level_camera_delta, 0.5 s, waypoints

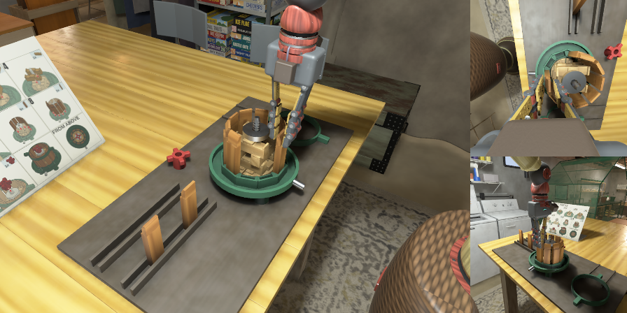R 106 389 565, -3 100 0, -85 -2 53, 22. Camera 558, 1 63 78, 100 -2 0

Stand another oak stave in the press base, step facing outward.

R483465484500528500503
